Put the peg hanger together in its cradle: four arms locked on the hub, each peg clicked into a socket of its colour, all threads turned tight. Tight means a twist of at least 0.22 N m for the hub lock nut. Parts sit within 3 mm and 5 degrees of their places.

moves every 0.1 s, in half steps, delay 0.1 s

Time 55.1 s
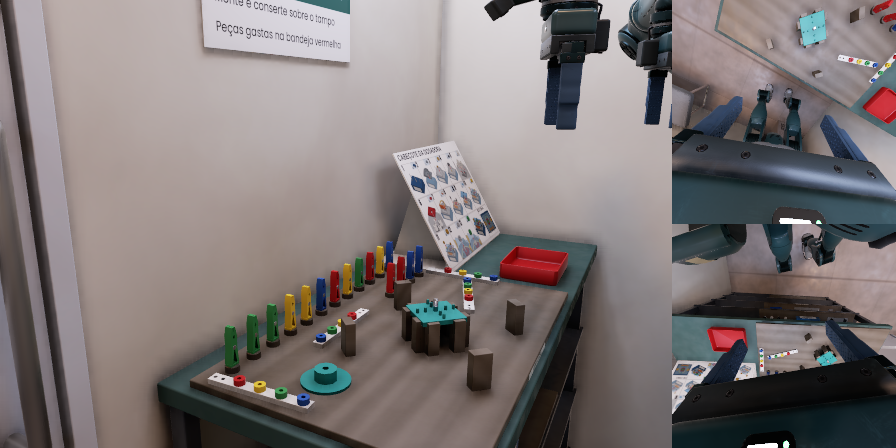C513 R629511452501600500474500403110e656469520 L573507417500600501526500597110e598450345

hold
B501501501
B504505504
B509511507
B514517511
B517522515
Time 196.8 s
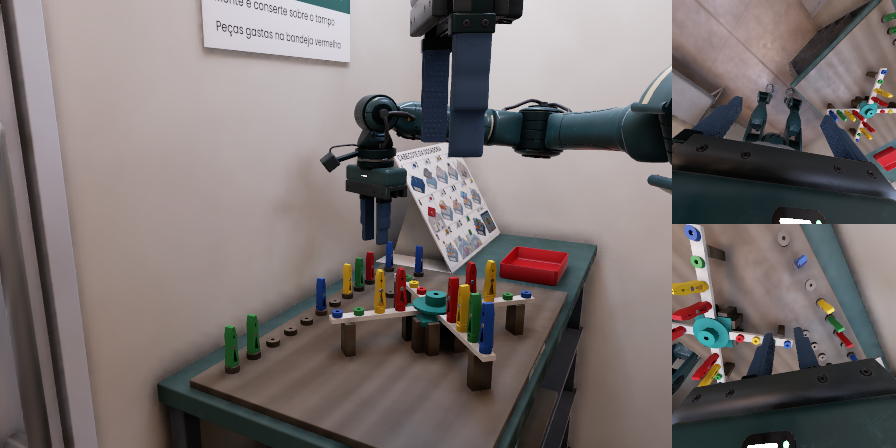C513 R521561475501600500439500580028e594514485 L523507346500600501501500600110e564450283

R502536607500466500500
R502536605502466500500
R501532597502468500500
R500524570500476500500
R499516542500486500500
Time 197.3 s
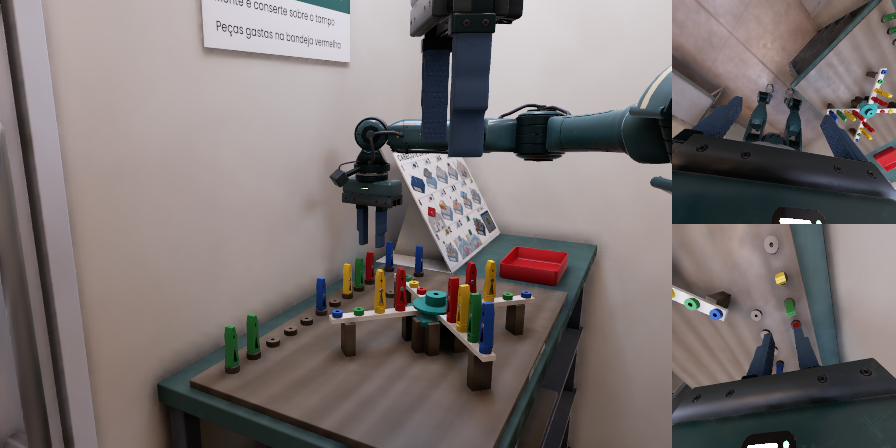C513 R522570504501600500418501557028e593516484 L523507346500600501501500600110e564450283

R498506518502494502500
hold
R500500500
hold
hold
hold
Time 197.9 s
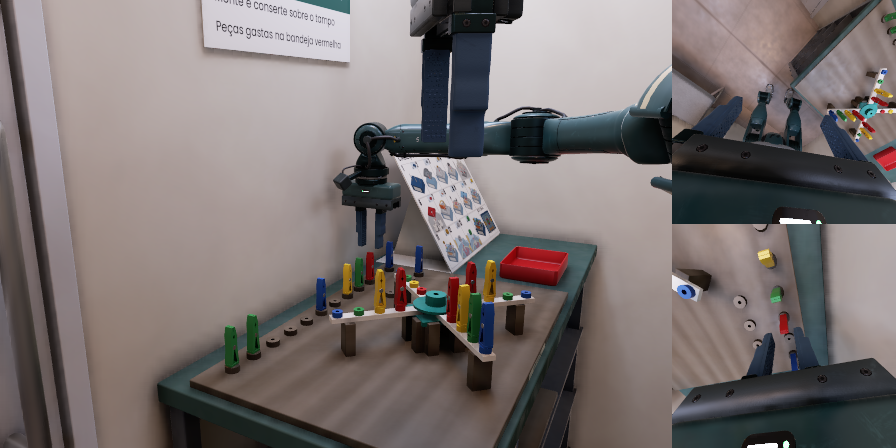C513 R522572510500600501415500552028e591516484 L523507346500600500501500600110e564450283

R498514500
R498528500500502500500
R500542500
R500546500
R500536500
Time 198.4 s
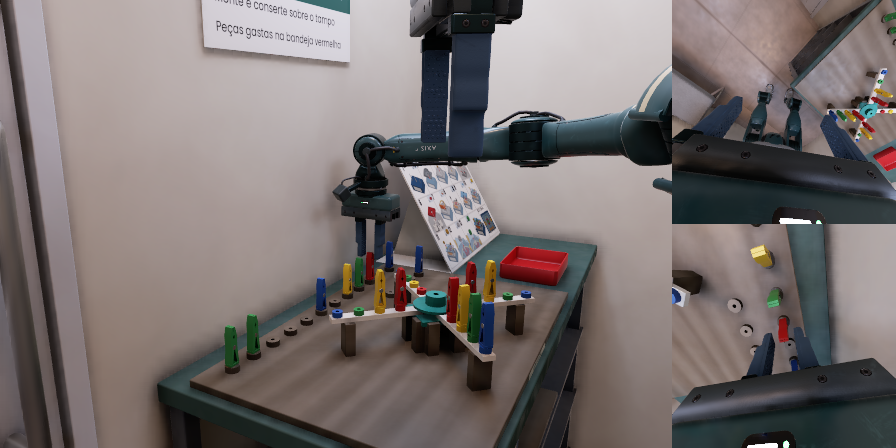C513 R522579510500600501415500553028e591518483 L523507346500600500501500600110e564450283

R498522500
R500512500
hold
hold
R500498500500500500472
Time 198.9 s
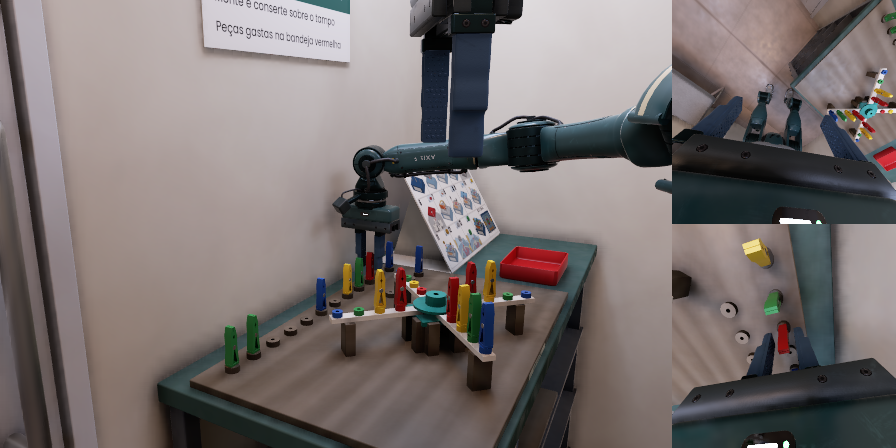C513 R522584510500600501415500553028e590520483 L523507346500600500501500600110e564450283

hold
hold
hold
hold
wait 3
R500482500
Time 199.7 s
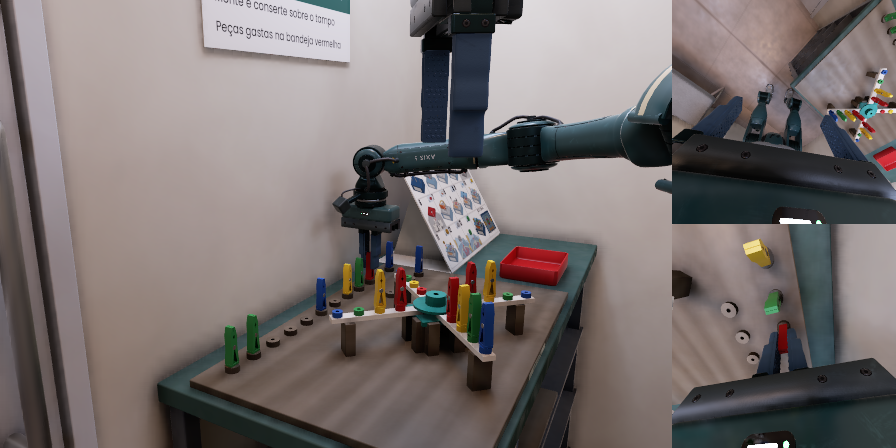C513 R522584510500600500415500553011e590520483 L523507346500600500501500600110e564450283

R502462496500498500500
R509442473500490500500
R517434444500478500500
R528440419500466500500
R534454399498458498500
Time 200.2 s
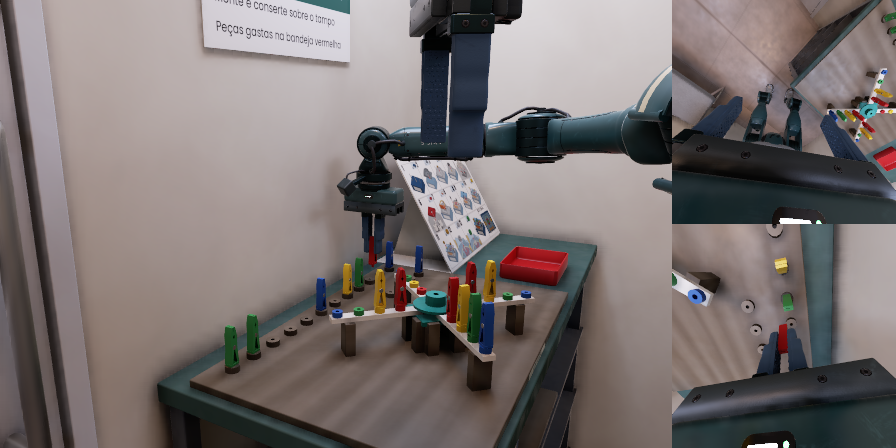C513 R523572504500600501411499545011e596516485 L523507346500600500501500600110e564450283

R535462389498454498500
R535464389498454498500
R537464390498454498500
R535466389498456500500
R534474393498456500500
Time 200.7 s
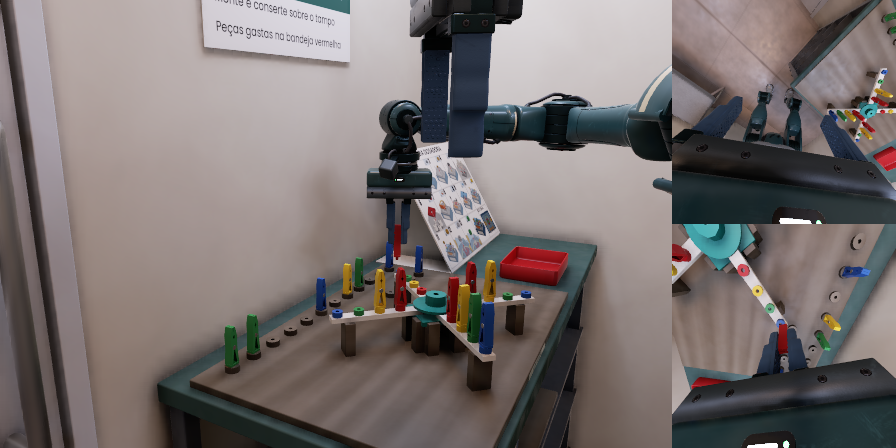C513 R533561475500600501400500505011e606511487 L523507346500600500501500600110e564450283

R531486403498460498500
R519512436498474498500
R508536469498488500500
R503538490
R500524498500498500500
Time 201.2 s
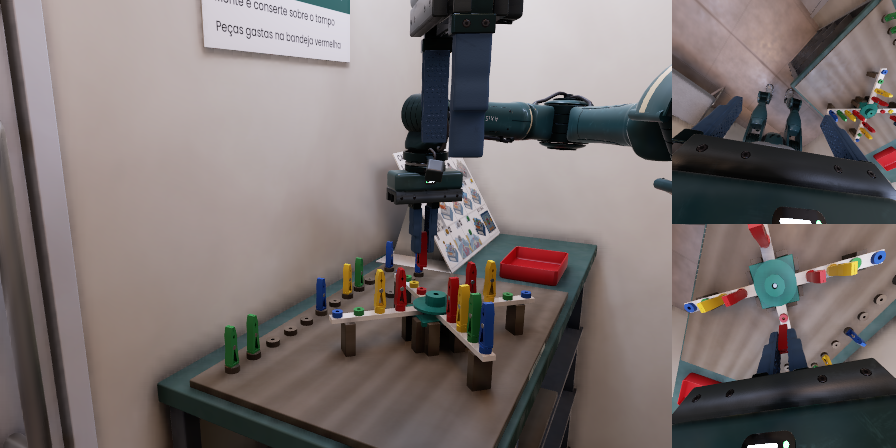C513 R539561455501600501403501477011e605511487 L523507346500600500501500600110e564450283

hold
hold
R500500500
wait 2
R500508500
R500516502
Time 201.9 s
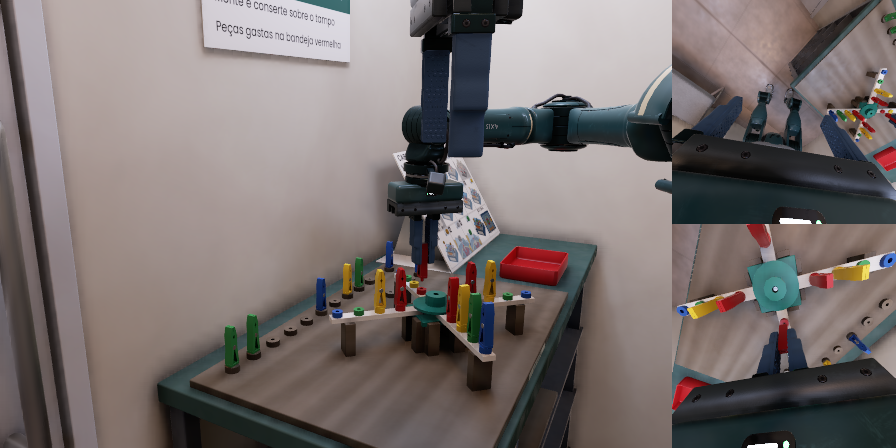C513 R540564454501600501403501476011e606511487 L523507346500600500501500600110e564450283

R500514502
R500510500
R500508500
R500506500
R500508500
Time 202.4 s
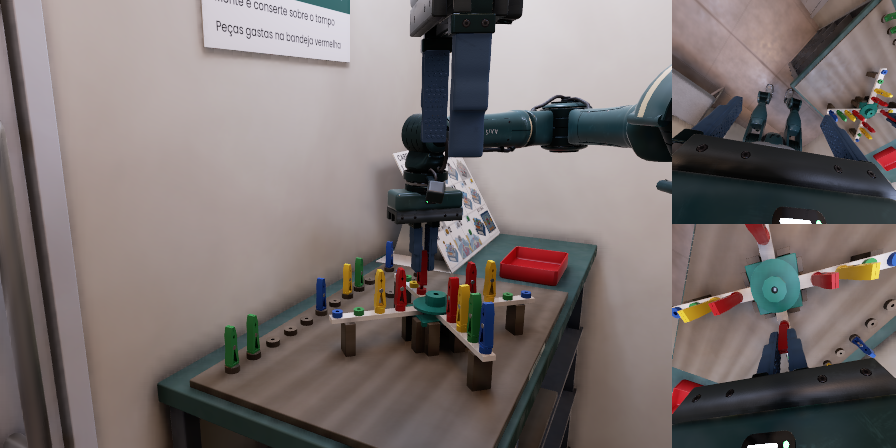C513 R540567455501600501403501476011e606512487 L523507346500600500501500600110e564450283

R500512500
R500516500
R500520500
R500526500
R500530500
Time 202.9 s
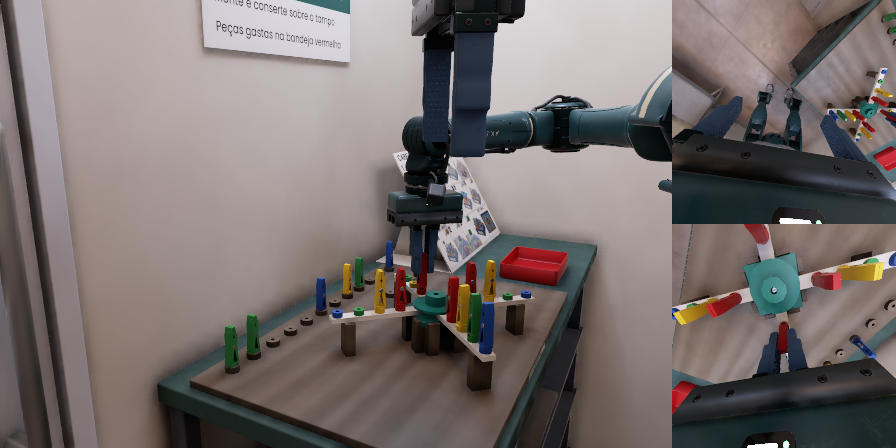C513 R539568455500600501403500476011e606512487 L523507346499600501501499600110e564450283

hold
R502524500
hold
hold
R502512500
R502502500500500498517
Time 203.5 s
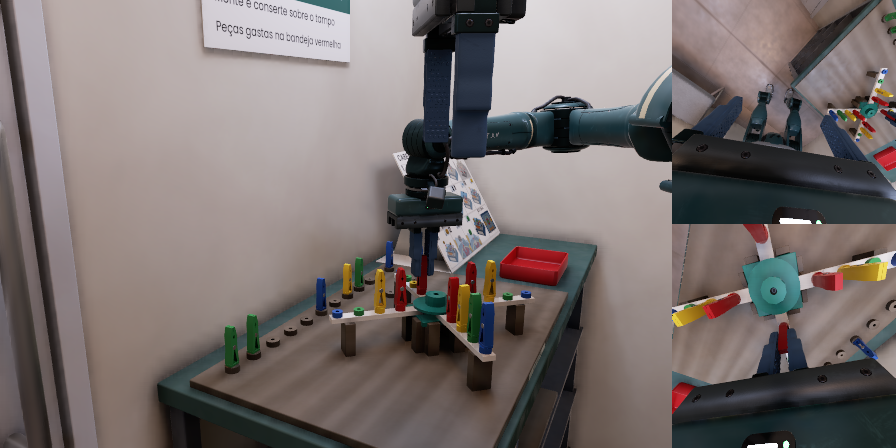C513 R539569455500600501403500476011e606512487 L523507346499600501501499600110e564450283

R502500500
hold
hold
R498498500
R498484500
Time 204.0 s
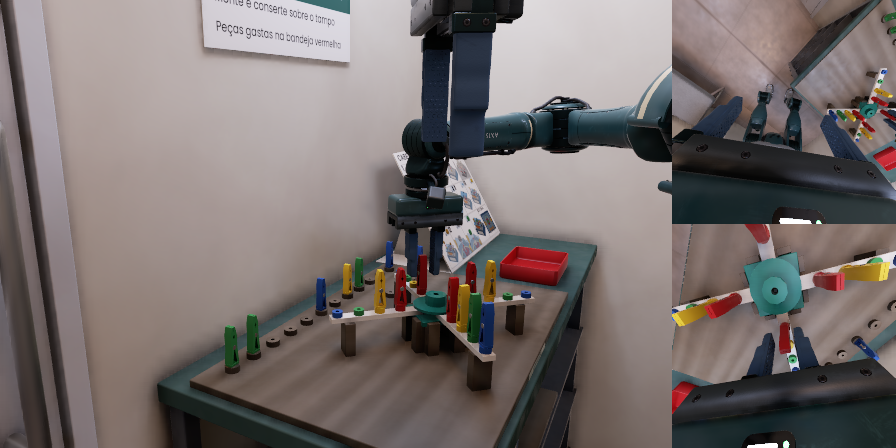C513 R540569455501600501403501476028e606512487 L523507346500600501501499600110e564450283

R500466500
R498438504500502500500
R491420511500506500500
R470446535500522500500e484492498 Le500500502
R449490561500538500500
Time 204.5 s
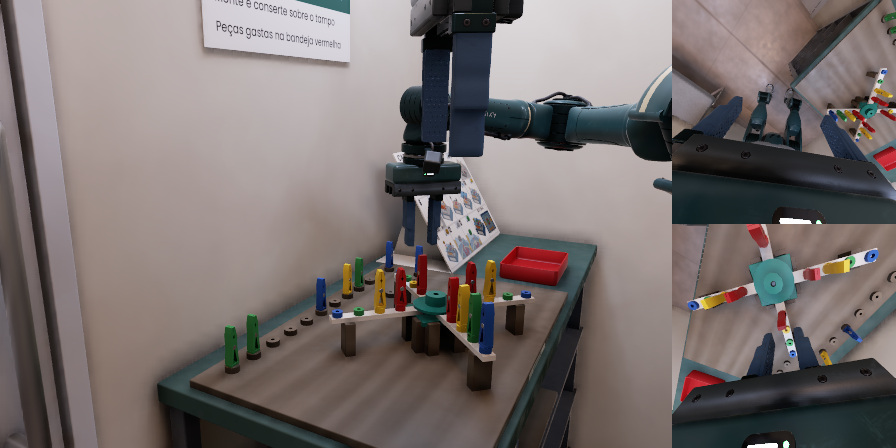C513 R538555457500600501402501480028e605511487 L523507346500600500501500600110e564450283

R437524573500546500500
R437546573500548500500
R437552573500548500500
R437552575500548500500
R439550574502546502500
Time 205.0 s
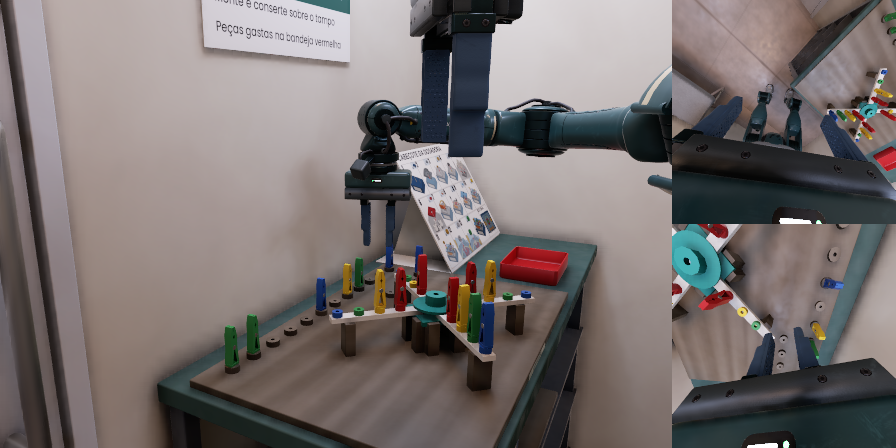C513 R521563476501600500403501524028e595513485 L523507346499600500501500600110e564450283

R444548568502542502500
R458536550502532500500
R472524531502520500500
R486512517502510502500
hold
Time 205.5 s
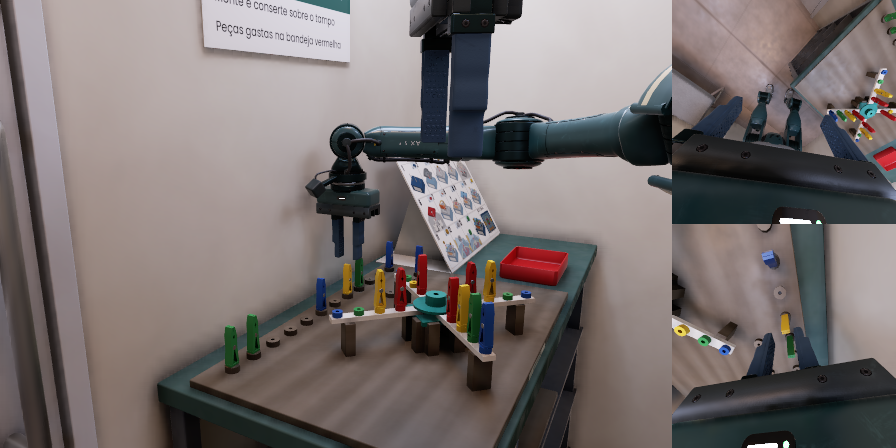C513 R510572490501600500414501551028e583518480 L523507346500600500501500600110e564450283

hold
hold
R500514500500502500500
R500530500
R500542498
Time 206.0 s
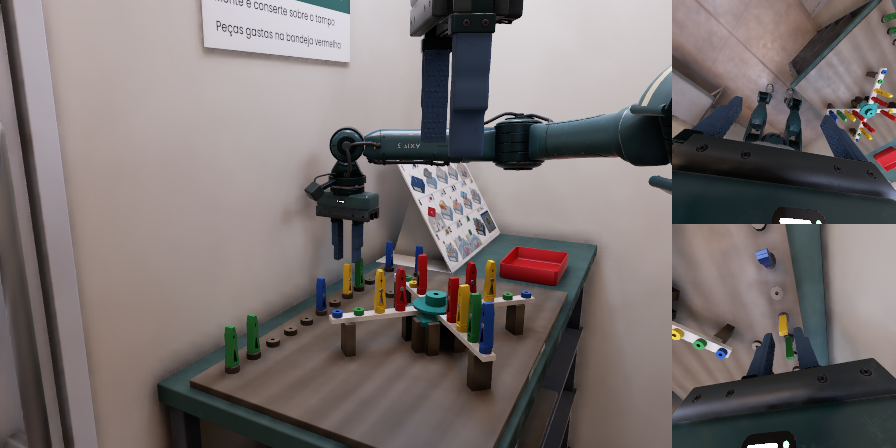C513 R509575490500600500415500552028e583519480 L523507346500600500501500600110e564450283

R502546498
R500536500
R500524500
R500512500
hold
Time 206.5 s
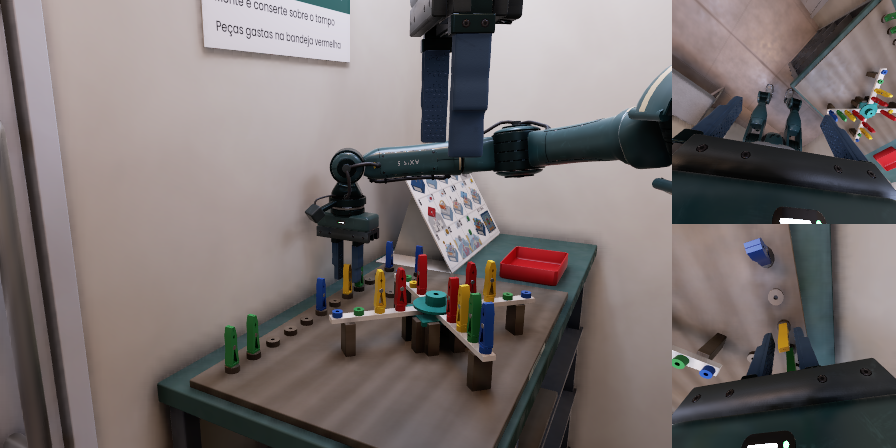C513 R510584490500600500415500552028e583522479 L523507346500600500501500600110e564450283

hold
R500498500500500500472
hold
R500500500
hold
hold
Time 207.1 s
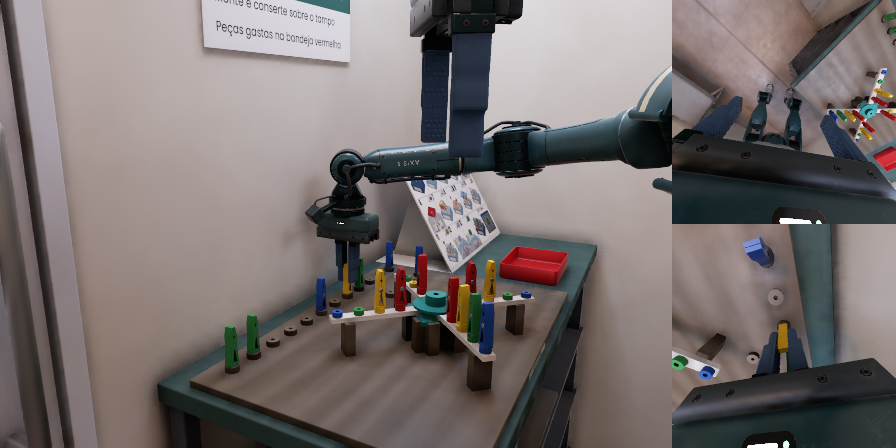C513 R510584490500600500415500552012e583522479 L523507346500600500501500600110e564450283

hold
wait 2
R500482500
R504462496500498500500
R523442478500482500500
R543430457500464500500
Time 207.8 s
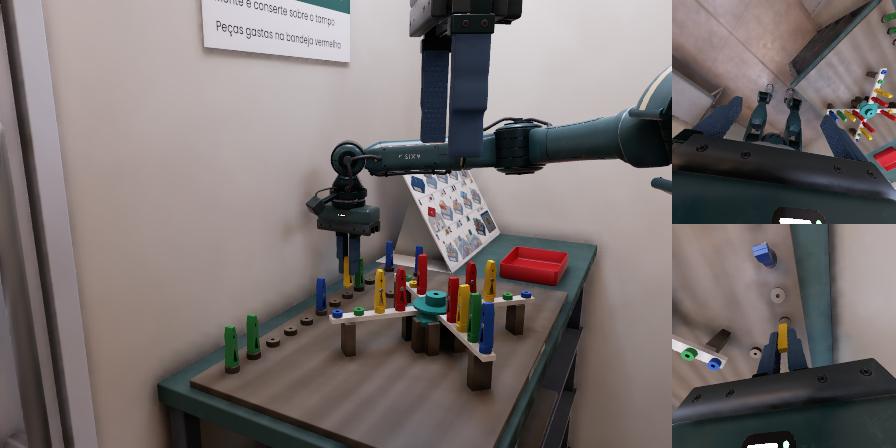C513 R511578489500600500414500550011e583521480 L523507346500600500501500600110e564450283

R564438437500448500500
R579452425500436498500
R584462421498432498500
R579466425498434498500
R561480439498448498500
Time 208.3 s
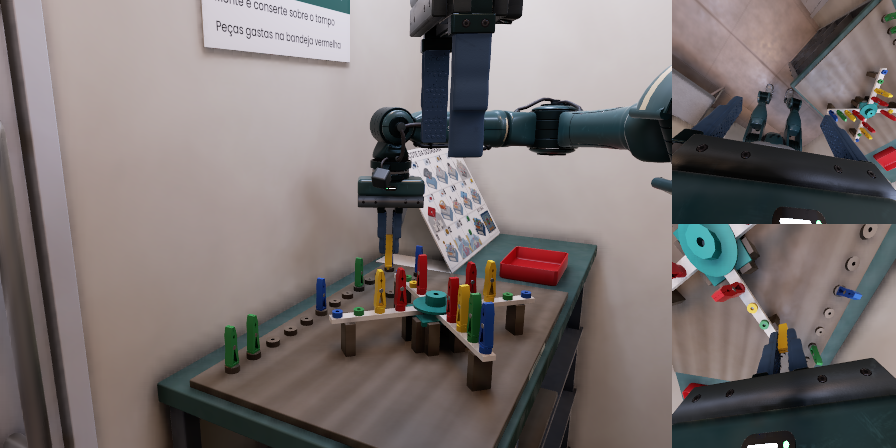C513 R530564471500600501400500499011e600513486 L523507346500600500501500600110e564450283

R543496457498464498500
R523508478498482498500
R507514495
R500510500
hold
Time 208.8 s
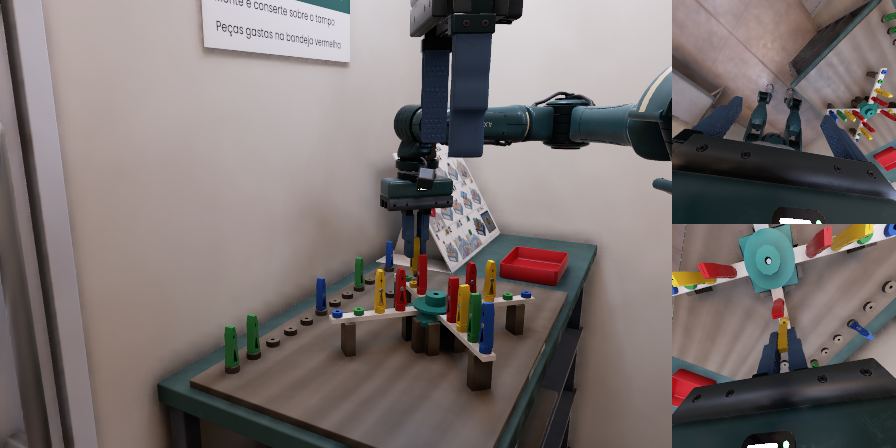C513 R538564463501600500403501476011e607510487 L523507346500600500501500600110e564450283

hold
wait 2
R500508500
R500516502
R500514502
R500510500
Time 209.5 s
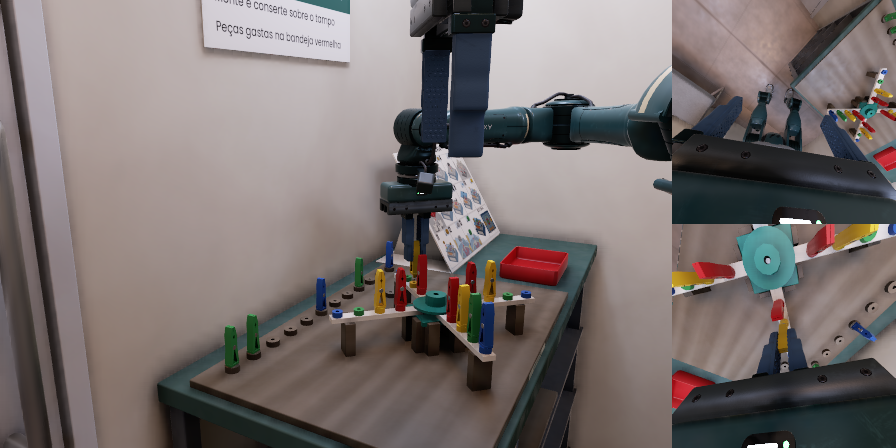C513 R537566463501600500403501476011e607511487 L523507346500600500501500600110e564450283

R502508500
R502508500
R500510500
R500512500
R500516500
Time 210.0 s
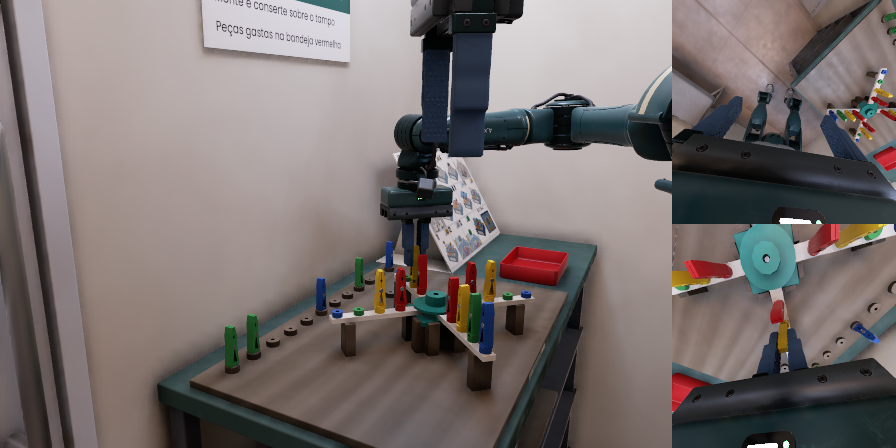C513 R538568463501600500403501476011e607511487 L523507346500600501501499600110e564450283

R500522500500500500500
R500528500
R500530502
R500530502
hold
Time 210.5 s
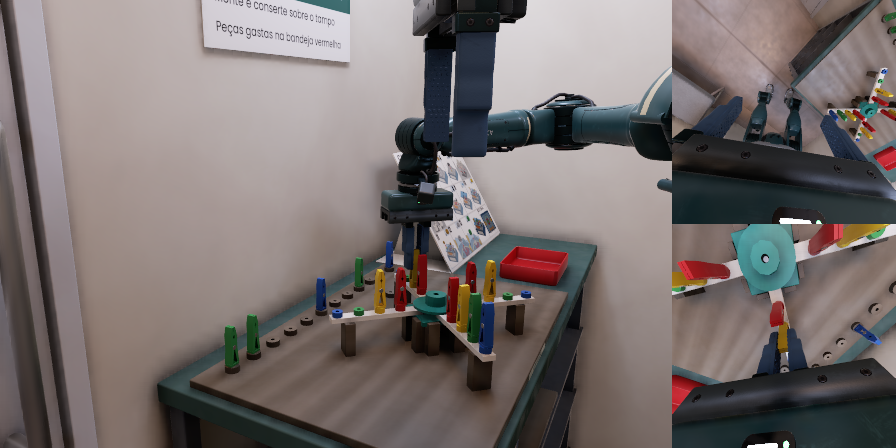C513 R538569463500600501403500476011e607511487 L523507346499600501501499600110e564450283

hold
R500512502
R502502502500500500517
R502500500
hold
hold
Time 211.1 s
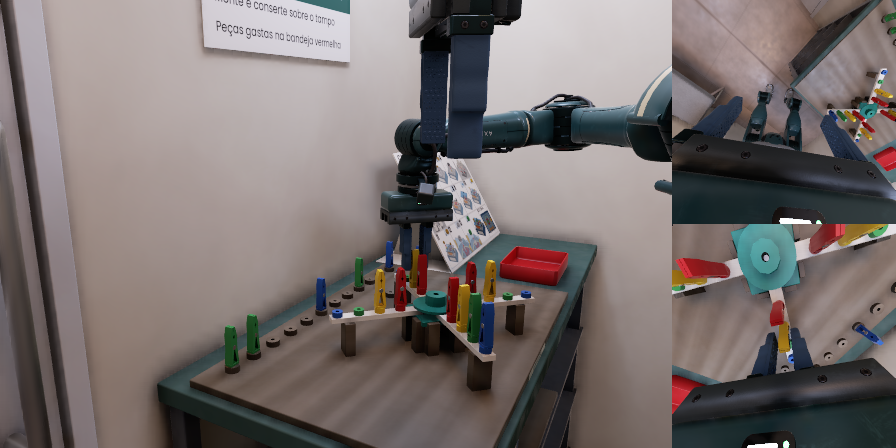C513 R538569463501600500403501476024e607511488 L523507346500600500501500600110e564450283

R498496500
R498484502
R498466502
R500440502500502500500
R495422509500506498500
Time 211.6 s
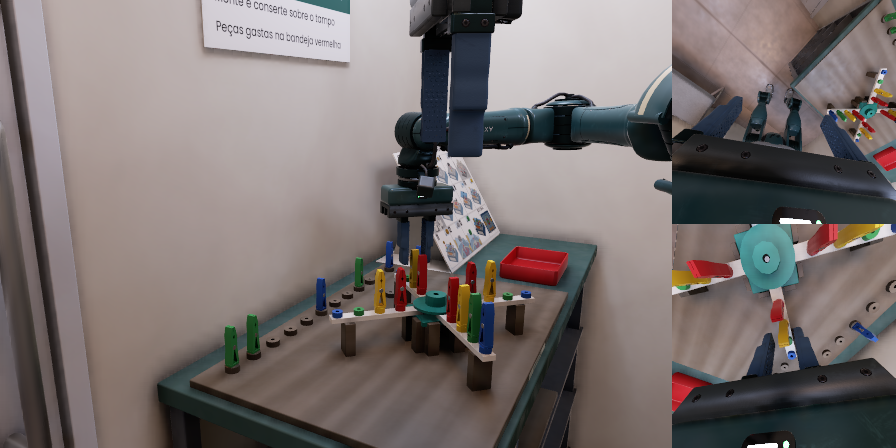C513 R537565463500600500403500476028e607510488 L523507346500600500501500600110e564450283

R478446538500524498500
R460488566500540500500
R453522579500548500500
R452540583500550500500e468506496
R452550583500550500500e463510492
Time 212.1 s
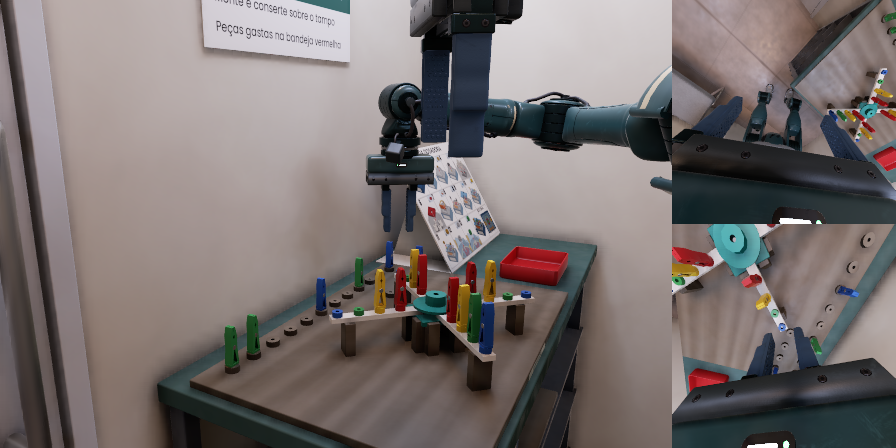C513 R530556475501600500400501503028e602511487 L523507346500600500501500600110e564450283

R450548581502548500500
R453550579502548500500
R457546574502544502500
R474538549502528500500
R487528523502514500500
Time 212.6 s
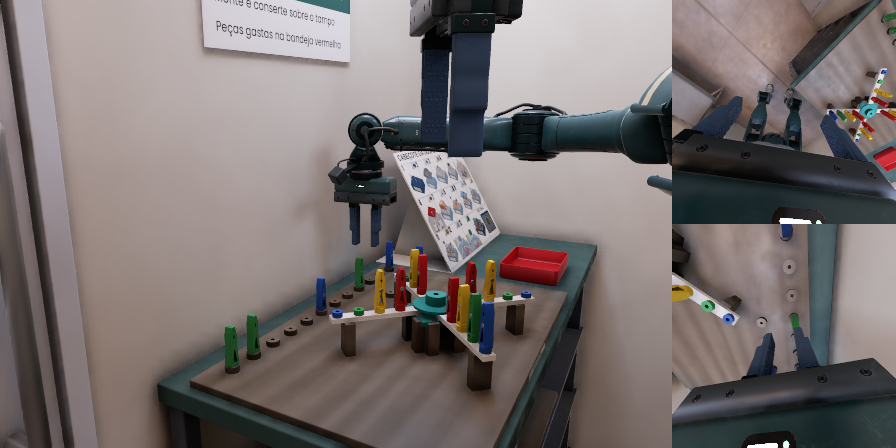C513 R517569497501600499411501546028e590516483 L523507346500600500501500600110e564450283

R495516507
hold
hold
hold
R500516500
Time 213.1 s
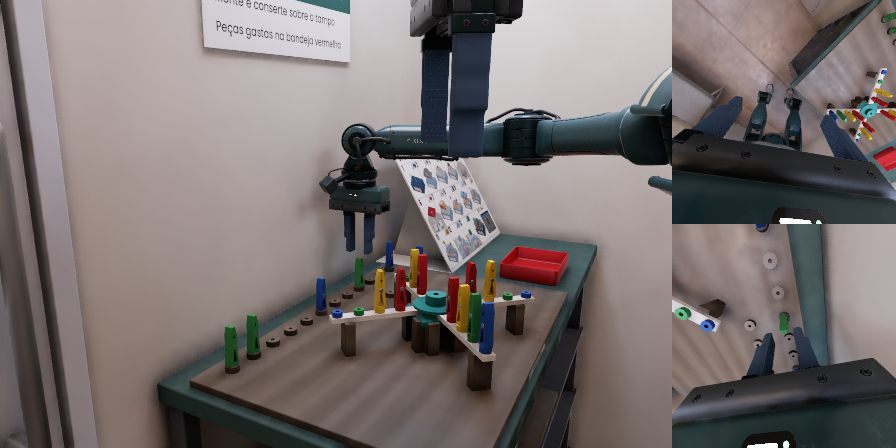C513 R516572500501600500414501552028e587517482 L523507346500600500501500600110e564450283

R500530500500502500500
R500542500
R500546500
R500536500
R500524500
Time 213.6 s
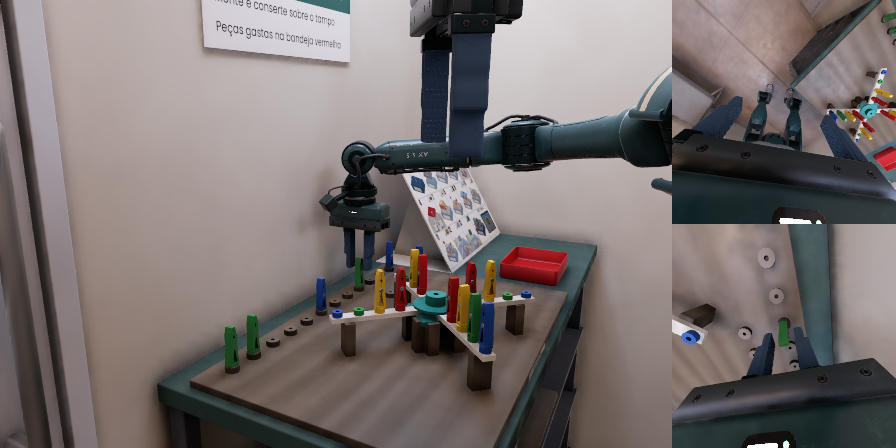C513 R516582500501600500415501552028e587519482 L523507346500600500501500600110e564450283

hold
R500504500
R500500500500500500472
hold
hold
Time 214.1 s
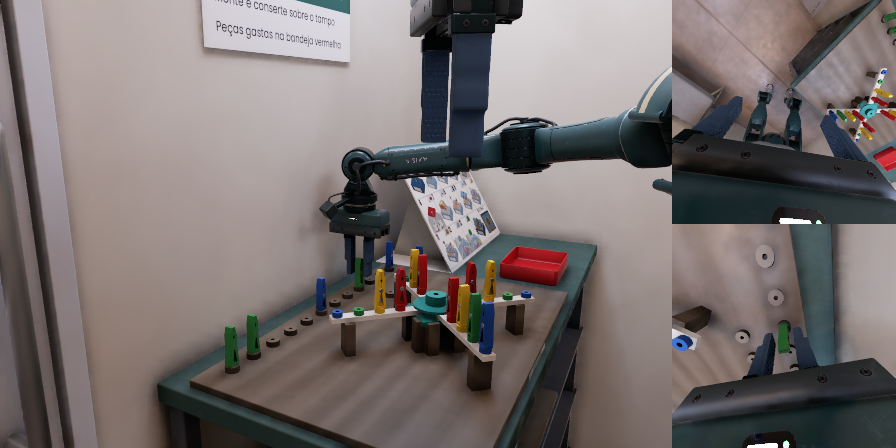C513 R516584500501600500415501552022e587520481 L523507346500600500501500600110e564450283

hold
hold
hold
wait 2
R500482500
R502460498500498500500
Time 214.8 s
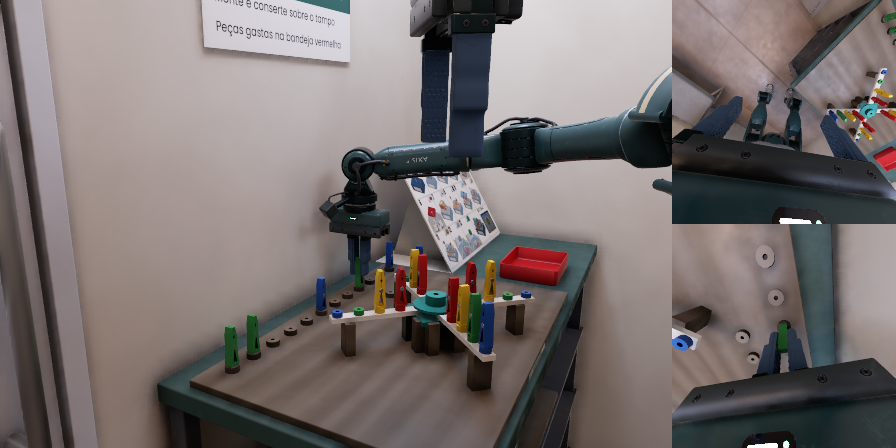C513 R516584500501600500415501552011e587520481 L523507346500600500501500600110e564450283

R512432483500486500500
R524416463500470500500
R544430437500452500500
R558454416500436500500
R563468409498430498500
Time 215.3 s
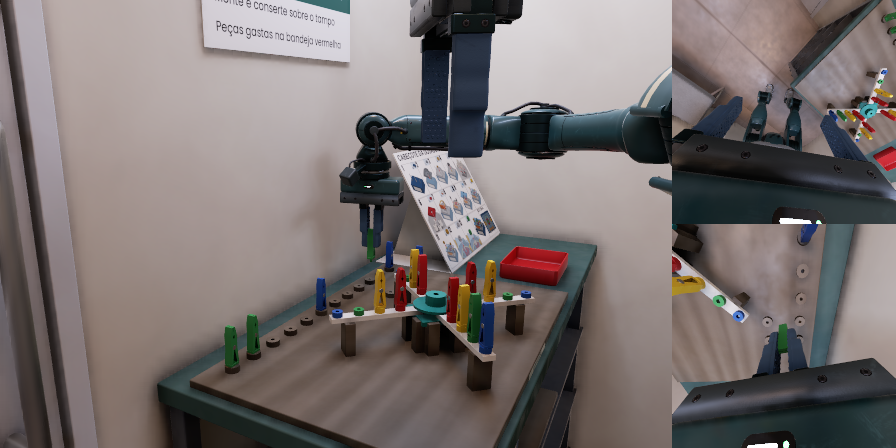C513 R523566489500600501404500526011e595515485 L523507346500600500501500600110e564450283

R560476412498432498500
R548490431498446498500
R534502452498462498500
R517512474498480498500
R505516493
